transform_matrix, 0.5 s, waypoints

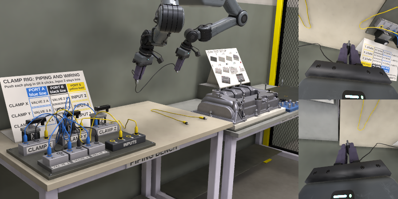R 208 -206 254, 36 4 -93, -11 99 0, 12. L 208 206 254, 36 -4 -93, 11 99 0, 12. Base. Camera -780 1629 537, 53 -82 -22, -84 -55 2
right matrix: -0.928 -0.106 0.356 0.208 -0.100 0.994 0.037 -0.206 -0.358 -0.001 -0.934 0.254; gripper: 0.012
left matrix: -0.928 0.108 0.357 0.208 0.101 0.994 -0.038 0.206 -0.359 0.001 -0.933 0.254; gripper: 0.012
base: 0.000 0.000 0.000

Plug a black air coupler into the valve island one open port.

right matrix: -0.928 -0.106 0.357 0.208 -0.099 0.994 0.037 -0.206 -0.359 -0.001 -0.934 0.254; gripper: 0.000
left gripper: 0.000
base: -0.005 0.020 -0.007
